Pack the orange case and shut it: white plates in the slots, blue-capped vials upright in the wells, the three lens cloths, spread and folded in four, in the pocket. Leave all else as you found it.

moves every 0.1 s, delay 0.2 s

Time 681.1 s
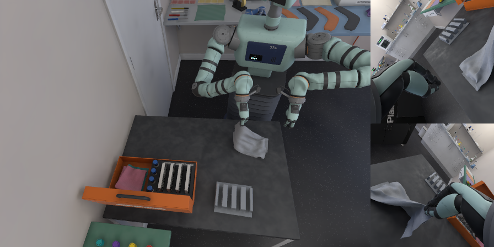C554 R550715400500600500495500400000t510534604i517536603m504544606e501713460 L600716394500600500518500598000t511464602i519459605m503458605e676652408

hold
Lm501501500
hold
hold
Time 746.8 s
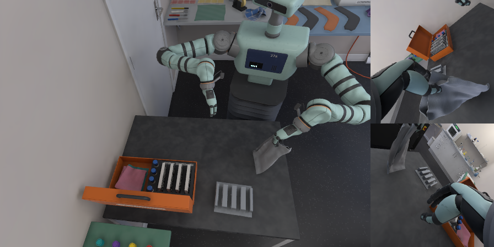C554 R513701409500600500513500401024t513521605i518557605m504558605e458674483 L577701362492600496591509541000t513470606i518459605m505460606e669685388

L497483500502487496500
L499484500502488496500
L501486500501488498500
L502488500500487499500
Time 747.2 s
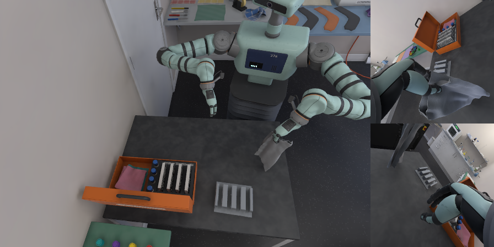C554 R513701409500600500513500401024t513521605i518557605m504558605e458674483 L576694362499600500582501558000t513470606i518459605m505460606e664675385

L503488499500486500500
L503488499500486500500
L503489499500487500500
L504490499500487500500
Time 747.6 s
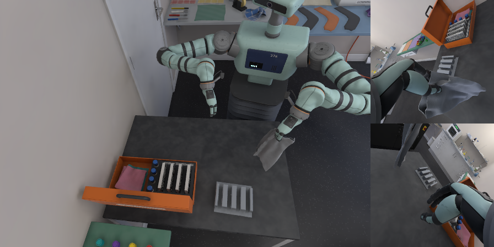C554 R513701409500600500513500401024t513521605i518557605m504558605e458674483 L576689361500600500568500574000t513470606i518459605m505460606e663668384

L504491500500487500500
L504491500500487500500
L505492499500486500500
L506492499500486500500
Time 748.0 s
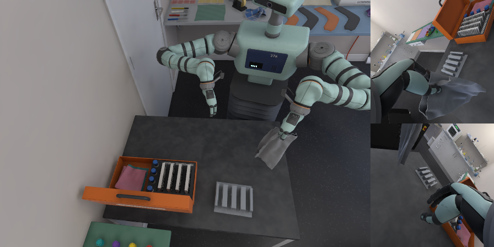C554 R513701409500600500513500401024t513521605i518557605m504558605e458674483 L578685360500600500552500586000t513470606i518459605m505460606e662662384

L505492499499487500500
L505492499499487500500
L506493499500486500500e494490500
L506493499500486500500e494491500
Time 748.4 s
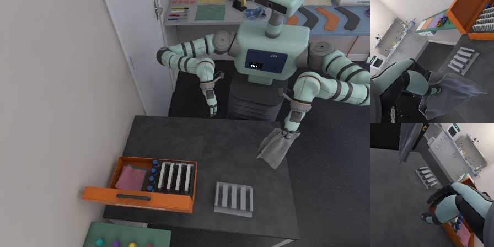C554 R513701409500600500513500401024t513521605i518557605m504558605e458674483 L580683359500600499533501595000t513470606i518459605m505460606e661656384

L505494500500488500500
L504495500500490500500
L504496500500492500500
L503497501500495500500
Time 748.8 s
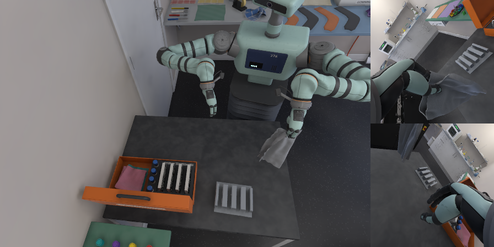C554 R513701409500600500513500401024t513521605i518557605m504558605e458674483 L582681359500600500514500599000t513470606i518459605m505460606e659652385

L502497501
L501498501500499500500
hold
hold
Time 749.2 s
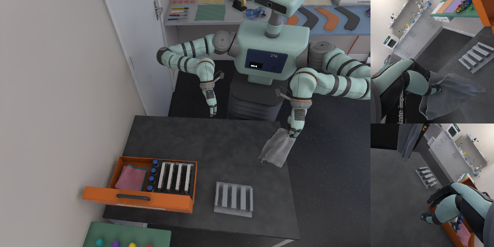C554 R513701409500600500513500401024t513521605i518557605m504558605e458674483 L582680359500600500509500600000t513470606i518459605m505460606e658650385

hold
hold
hold
hold
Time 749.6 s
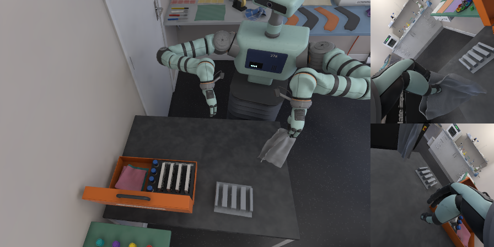C554 R513701409500600500513500401024t513521605i518557605m504558605e458674483 L582680359500600500509500600000t513470606i518459605m505460606e658650385

hold
hold
B501499498
B501497494
B502495490
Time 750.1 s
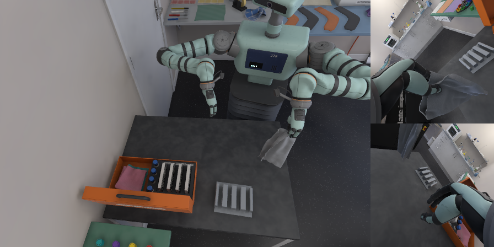C554 R513701409500600500513500401024t513521605i518557605m504558605e458674483 L582680359500600500510500600000t513470606i518459605m505460606e658650385

B502494489
B502495490
B501497494
R502498501
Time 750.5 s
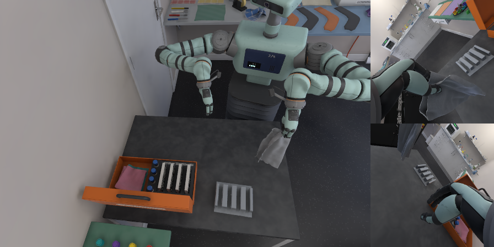C554 R508702412500600500510500400024t513521605i518557605m504558605e455674487 L575680359500600500513500599000t513470606i518459605m505460606e652650383

hold
hold
hold
hold
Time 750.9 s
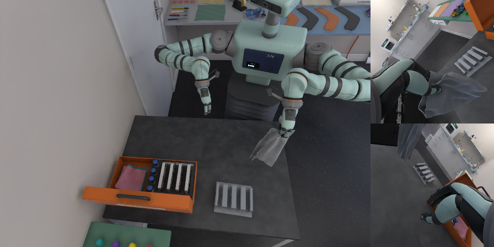C554 R508701412500600500509500400024t513521605i518557605m504558605e455674488 L575680359500600500513500599000t513470606i518459605m505460606e652650383

hold
hold
hold
hold
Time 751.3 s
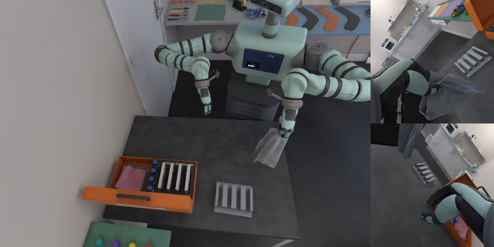C554 R507702412500600500509500400024t513521605i518557605m504558605e455674488 L574680359500600500513500599000t513470606i518459605m505460606e652650383

hold
hold
hold
hold
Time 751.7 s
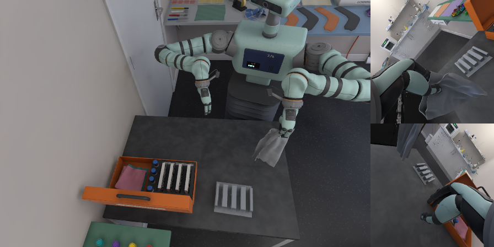C554 R508701412500600500509500400024t513521605i518557605m504558605e455674488 L575680359500600500513500599000t513470606i518459605m505460606e652650383

hold
hold
hold
hold
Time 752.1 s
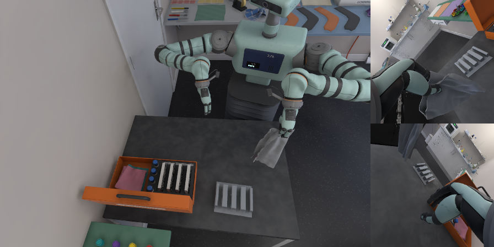C554 R508701412500600500509500400024t513521605i518557605m504558605e455674488 L575680359500600500513500599000t513470606i518459605m505460606e652650383

hold
hold
hold
hold
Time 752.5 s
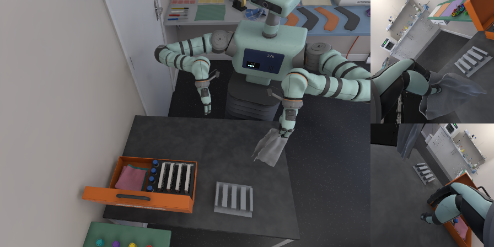C554 R508701412500600500509500400024t513521605i518557605m504558605e455674488 L575680359500600500513500599000t513470606i518459605m505460606e652650383

hold
hold
hold
hold
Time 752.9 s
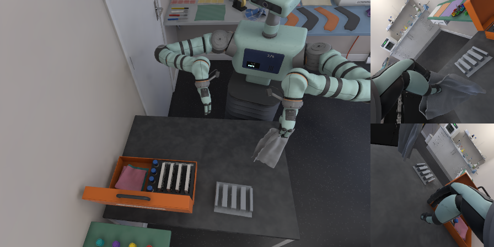C554 R508701412500600500509500400024t513521605i518557605m504558605e455674488 L575680359500600500513500599000t513470606i518459605m505460606e652650383

hold
hold
hold
hold
hold
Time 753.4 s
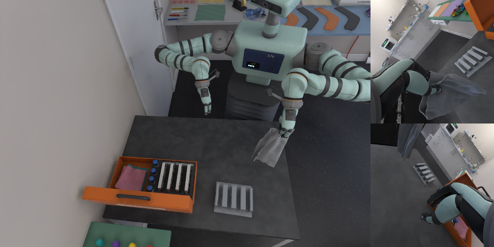C554 R508701412500600500509500400024t513521605i518557605m504558605e455674488 L575680359500600500513500599000t513470606i518459605m505460606e652650383

B494499501
B481495502
B469492503
B464491504
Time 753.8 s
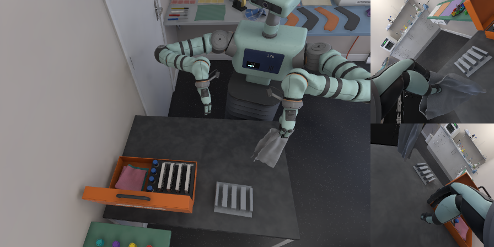C554 R508702414500600501510501400024t513521605i518557605m504558605e455673491 L575681361500600501512499599000t513470606i518459605m505460606e653650387

B470493503
B484496501
B499497494
B509493481
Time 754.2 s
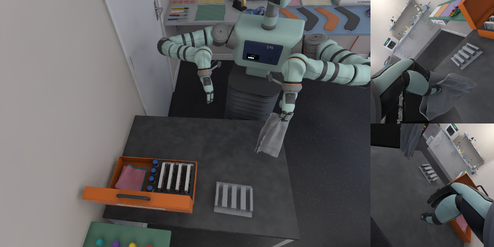C554 R511700431499600499510499401024t513521605i518557605m504558605e457674502 L579678379500600498512502599000t513470606i518459605m505460606e655650399

B516487465
B521482450
B525478440
B527475434
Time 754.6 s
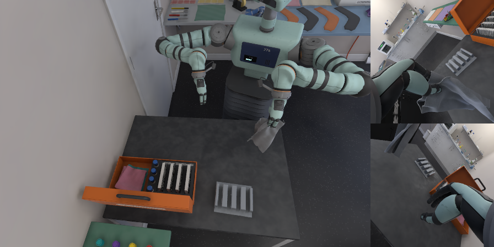C554 R497702430499600501500501400024t513521605i518557605m504558605e450674512 L559681371499600501522500598000t513470606i518459605m505460606e636651390

B527474432
B526475435
B524479443
B520483454
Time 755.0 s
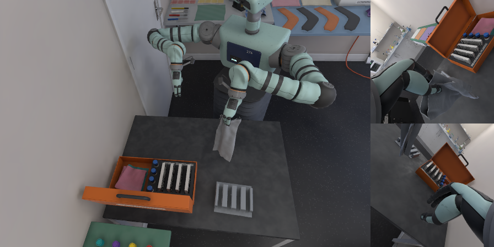C554 R467702447500600500480500402024t513521605i518557605m504558605e439674534 L516680377500600500541500591000t513470606i518459605m505460606e597650377

B514488467
B507494483
B503498491
B506497483
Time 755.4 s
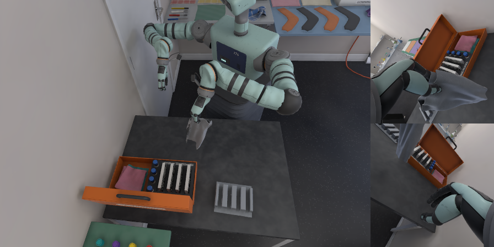C554 R453702457500600500470500405024t513521605i518557605m504558605e434673547 L495680382500600500550500587000t513470606i518458605m505460606e576650374

B513494468
B518491454
B522488443
B525486436
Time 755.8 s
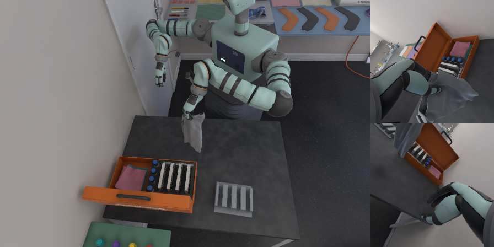C554 R447701465499600500461500408024t513521605i518557605m504558605e434674556 L481680386499600500558500582000t514470606i518458605m505460606e559651371

B526485432
B526486432
B524487436
B521488445
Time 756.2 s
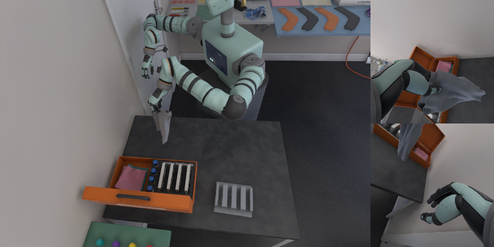C554 R428702486500600500444500417024t513521605i518557605m504558605e436673578 L445680403500600500573500568000t514470606i518458605m505461606e520650372

B516491457
B511494471
B506497486
hold
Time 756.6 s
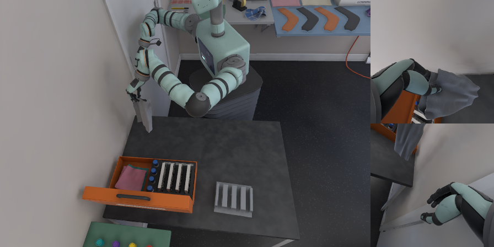C554 R419702503500600500433500426024t513521605i518557605m504558605e439673592 L425680417500600500582500558000t514470606i518458605m505461606e495650376

hold
hold
hold
hold
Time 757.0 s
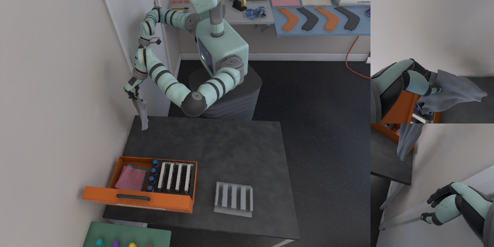C554 R420701503500600500433500426024t513521605i518557605m504558605e439673593 L425680418500600500582500557000t514470606i518458605m505461606e494650376

hold
hold
hold
hold
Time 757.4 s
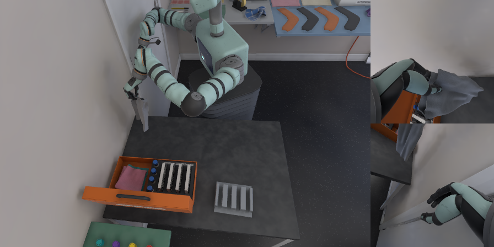C554 R419702503500600500433500426024t513521605i518557605m504558605e439674593 L425680418500600500582500557000t514470606i518458605m505461606e494650377

hold
hold
hold
hold
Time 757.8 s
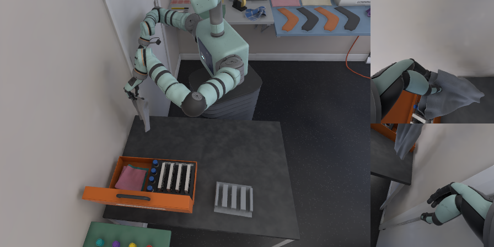C554 R419701503500600500433500426024t513521605i518557605m504558605e439674593 L425680418500600500582500557000t514470606i518458605m505461606e494650377

hold
hold
hold
hold
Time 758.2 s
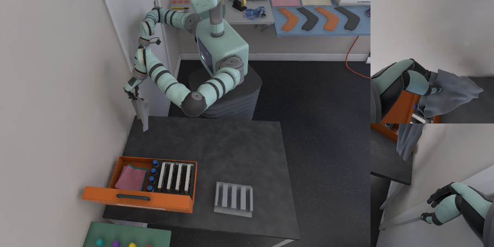C554 R419701503500600500433500426024t513521605i518557605m504558605e439674593 L425680418500600500582500557000t514470606i518458605m505461606e494650377

hold
hold
hold
hold
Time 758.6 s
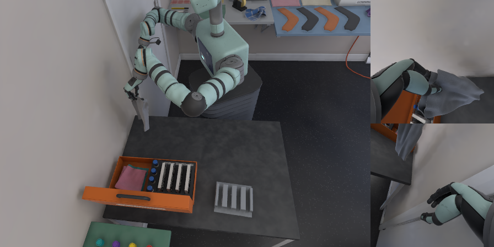C554 R419701503500600500433500426024t513521605i518557605m504558605e439674593 L425680418500600500582500557000t514470606i518458605m505461606e494650377

hold
hold
hold
hold
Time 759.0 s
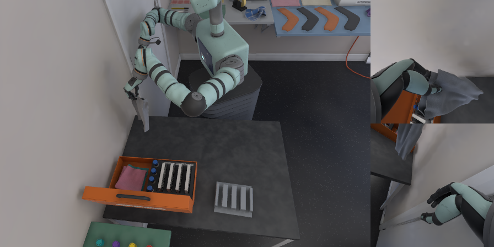C554 R419701503500600500433500426024t513521605i518557605m504558605e439674593 L425680418500600500582500557000t514470606i518458605m505461606e494650377

hold
hold
hold
hold
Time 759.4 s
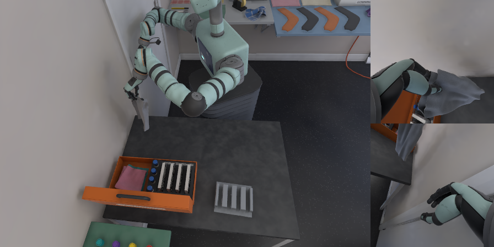C554 R419701503500600500433500426024t513521605i518557605m504558605e439674593 L425680418500600500582500557000t514470606i518458605m505461606e494650377

hold
hold
hold
hold
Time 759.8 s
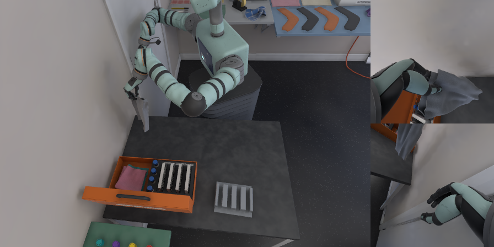C554 R419701503500600500433500426024t513521605i518557605m504558605e439674593 L425680418500600500582500557000t514470606i518458605m505461606e494650377

hold
hold
hold
hold
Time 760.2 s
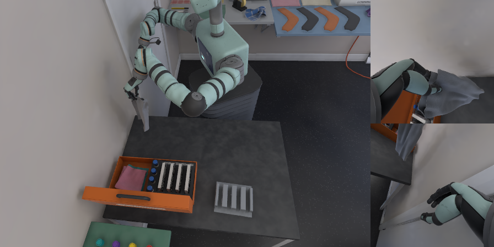C554 R419701503500600500433500426024t513521605i518557605m504558605e439674593 L425680418500600500582500557000t514470606i518458605m505461606e494650377

hold
hold
hold
hold
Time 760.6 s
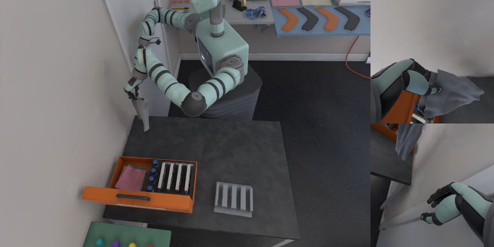C554 R419701503500600500433500426024t513521605i518557605m504558605e439674593 L425680418500600500582500557000t514470606i518458605m505461606e494650377

hold
hold
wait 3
L501499495500497500500
L500500490500494500500
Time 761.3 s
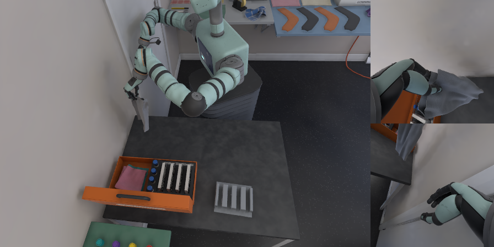C554 R419701503500600500433500426024t513521605i518557605m504558605e439674593 L425680418500600500582500557000t514470606i518458605m505461606e494650377

L499500484500491500500
L499501480500488500500
L499501478500487500500
L498501478500487500500
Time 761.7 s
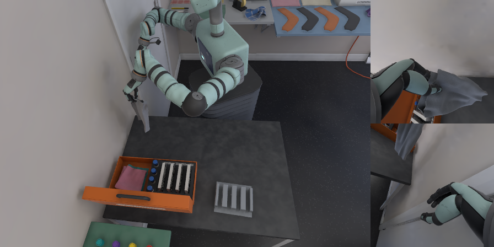C554 R419701503500600500433500426024t513521605i518557605m504558605e439674593 L424681414500600500577500564000t514470606i518458605m505461606e495650376

L498501479500487500500
L499502479499487500500
L500503479499487501500
L500503479500487501500
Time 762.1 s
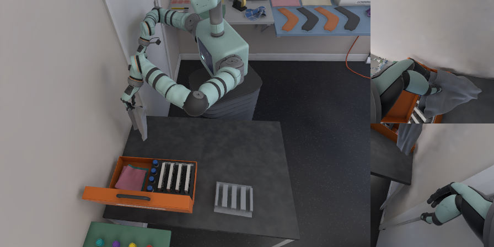C554 R419701503500600500433500426024t513521605i518557605m504558605e439674593 L423682404500600501563499578000t514470606i518458605m505461606e496648376

L500504479500488500500
L500505479500488500500
L500506479499488500500
L500506479499488500500
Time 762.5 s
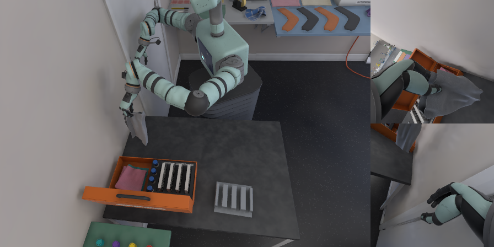C554 R419701503500600500433500426024t513521605i518557605m504558605e439674593 L422684393500600501544499590000t514470606i518458605m505461606e497648375

L500506480498488501500
L500505480497489501500
L499505480495491501500
L499506480493492501500
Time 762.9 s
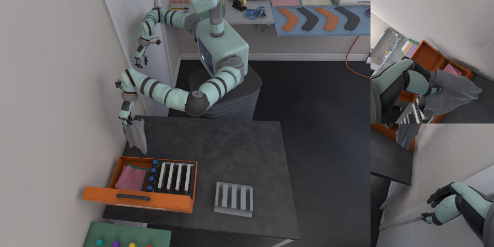C554 R419701503500600500433500426024t513521605i518557605m504558605e439674593 L421688384500600499527501596000t514470606i518458605m505461606e496649376

L499506481493492501500e495510501
L499506481493493502500e495509501
L499506480494493502500e496508501
L500504480495494501500
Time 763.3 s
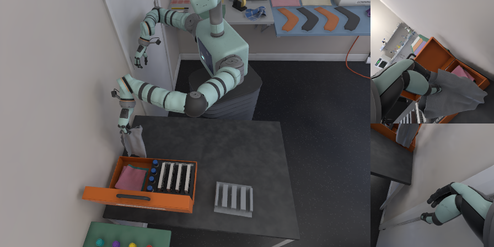C554 R419702503500600500433500426024t513521605i518557605m504558605e439674593 L420691375499599490515510598000t514470606i518458605m505461606e495651376

L500505479499496500500
L499504478503497500500
L499503478504498500500
L499503479504498500500
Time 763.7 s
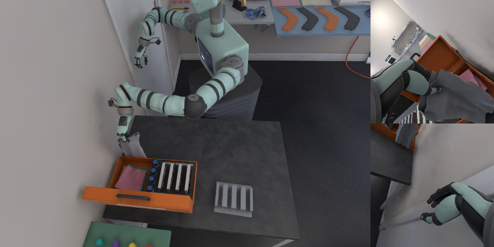C554 R419701503500600500433500426024t513521605i518557605m504558605e439673593 L419694367499599485507515599000t514470606i518458605m505461606e494654376

L499502481504498501500
L500502484503499501500
L500501487502499500500
L500500492502499500500
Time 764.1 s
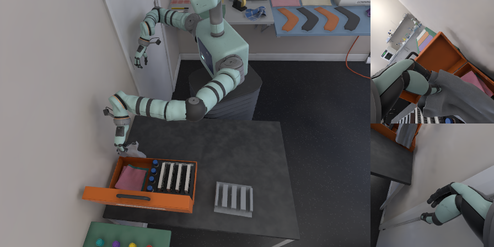C554 R419701503500600500433500426024t513521605i518557605m504558605e439673593 L418696356500600493504507600000t514470606i518458605m505461606e494657375

L501499497
hold
hold
hold
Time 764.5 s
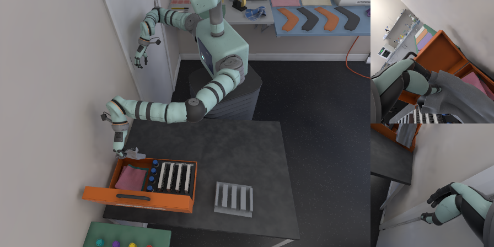C554 R419701503500600500433500426024t513521605i518557605m504558605e439673593 L418696353500600495503505600000t514470606i518458605m505461606e494657375

hold
L501499500
hold
L501499498501500500500
L501498494502500500500
L501499490502500501500
L500500488503500501500
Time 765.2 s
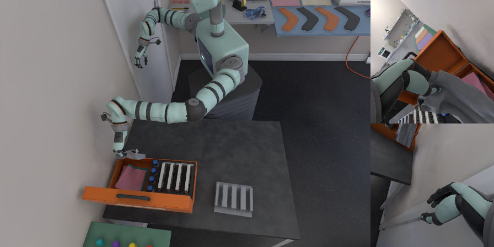C554 R419701503500600500433500426024t513521605i518557605m504558605e439673593 L418697352500600496503504600000t514470606i518458605m505461606e494658375

L500499487504500500500
L500499487504500500500
L500499486503500500500
L500498487502501500500
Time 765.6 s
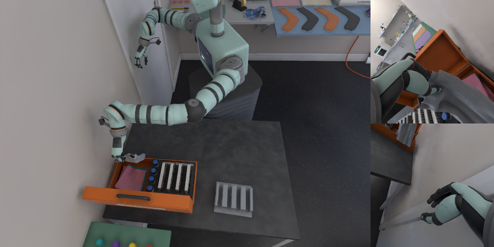C554 R419701503500600500433500426024t513521605i518557605m504558605e439673593 L417697347500600501503499600000t514470606i518458605m505461606e493659376

L500498489501502500500
L501498490501502501500
L501498493
L501498495500501500500
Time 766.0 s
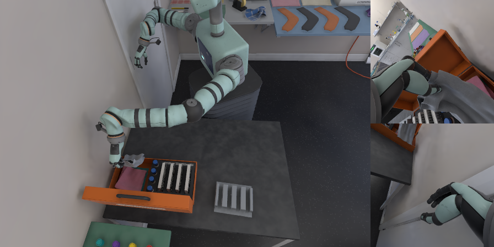C554 R419701503500600500433500426024t513521605i518557605m504558605e439673593 L416697341501600505505495600000t514470606i518458605m505461606e492659377

hold
hold
hold
hold
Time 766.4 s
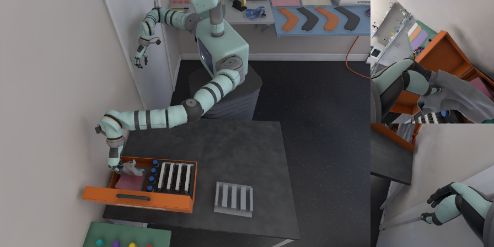C554 R419701503500600500433500426024t513521605i518557605m504558605e439673593 L416697339501600505506495600000t514470606i518458605m505461606e491659377

hold
hold
hold
hold
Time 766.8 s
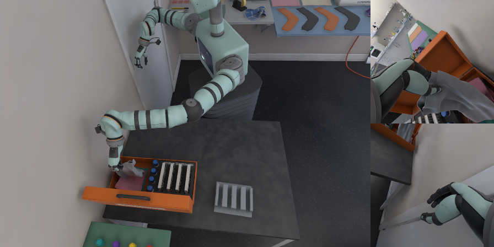C554 R419701503500600500433500426024t513521605i518557605m504558605e439673593 L416697339500600505506495600000t514470606i518458605m505461606e491659377

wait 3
L502496503
L502494506499500500500
L502491509
L503489511499500500500
